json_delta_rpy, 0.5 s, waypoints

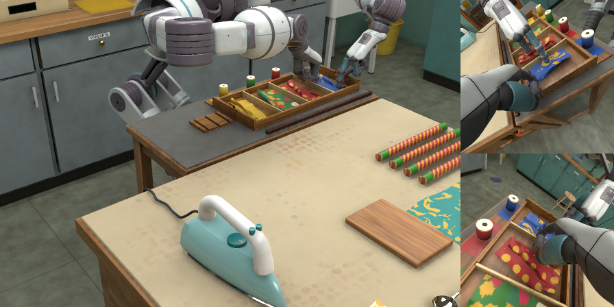R 513 -7 26, -4 -8 -100, 35 93 -9, 0, tips 44 96 117, 40 136 150, 7 49 80. L 645 161 33, 5 16 -99, 35 92 17, 0, tips 45 -96 117, 40 -136 149, 7 -50 80. Base. Camera 1220 -1619 808, -45 73 -51, 85 53 0

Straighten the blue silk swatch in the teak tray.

{"right": {"position": {"x": 0.1, "y": 0.3, "z": -1.1}, "rotation": {"roll": -0.4, "pitch": 0.0, "yaw": 0.1}, "thumb": {"thumb_x": 0.0, "thumb_y": -0.1, "thumb_z": -0.1}, "index": {"index_x": 0.2, "index_y": -0.5, "index_z": 0.4}, "middle": {"middle_x": 0.0, "middle_y": -0.1, "middle_z": -0.5}}, "left": {"position": {"x": -2.2, "y": 0.9, "z": 9.7}, "rotation": {"roll": -0.5, "pitch": 0.0, "yaw": 0.0}, "thumb": {"thumb_x": 0.0, "thumb_y": 0.1, "thumb_z": 0.8}, "index": {"index_x": 0.0, "index_y": 0.3, "index_z": 0.8}, "middle": {"middle_x": 0.0, "middle_y": 0.0, "middle_z": -0.1}}, "base": {"forward": 0.0, "left": 0.1, "turn_left": 0.0}}
